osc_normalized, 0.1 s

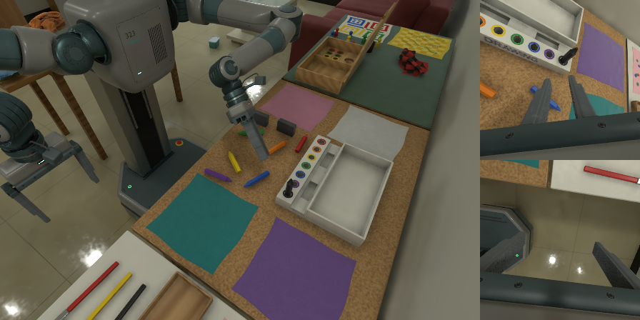R 330 -504 140, 0 0 -100, 0 -100 0, 128. L 656 -93 122, 66 -20 -72, 31 -80 51, 33. Base. Camera 891 -577 711, -36 55 -76, 83 55 0

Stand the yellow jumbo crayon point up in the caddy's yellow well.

[0.000, 0.000, 0.000, 0.000, 0.000, 0.000, -1.00, -0.028, 0.004, 0.002, -0.069, 0.035, 0.078, 0.49, 0.000, 0.000, 0.000]
